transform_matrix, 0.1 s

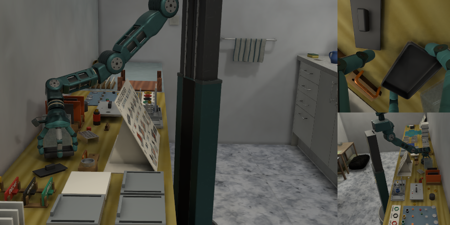R 596 169 43, 3 16 -99, -15 -98 -16, 107, tips 0 -46 152, 59 34 153, -62 36 153. Base. Camera 936 1643 620, -46 -84 -27, -88 47 3
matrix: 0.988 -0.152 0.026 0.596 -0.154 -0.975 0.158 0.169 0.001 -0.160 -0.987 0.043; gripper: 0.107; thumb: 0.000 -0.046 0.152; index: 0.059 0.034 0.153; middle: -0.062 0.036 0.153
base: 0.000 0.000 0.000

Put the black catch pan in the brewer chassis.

matrix: 0.988 -0.153 0.026 0.595 -0.155 -0.975 0.158 0.169 0.001 -0.160 -0.987 0.070; gripper: 0.092; thumb: 0.000 -0.045 0.152; index: 0.035 0.020 0.153; middle: -0.037 0.021 0.154
base: 0.000 0.000 0.001
